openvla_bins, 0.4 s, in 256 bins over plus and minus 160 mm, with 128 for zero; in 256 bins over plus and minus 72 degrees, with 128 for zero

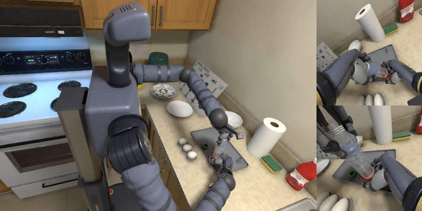R 319 283 929, -33 -5 94, 93 -15 32, 31, tips 16 15 124, 15 77 125, 6 45 63, -10 43 56, -22 42 51. L 328 183 860, -8 79 60, -82 30 -49, 38, tips 16 -19 124, 23 -72 125, 6 -72 125, -10 -43 55, -22 -42 51. Base. Camera 1719, 9 -79 -61

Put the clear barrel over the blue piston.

128 128 128 128 128 128 41 128 128 128 128 128 128 128 128 128 128 128 128 128 128 128 128 127 128 128 136 135 62 128 128 128 128 128 128 128 128 128 128 128 128 128 128 128 128 128 128
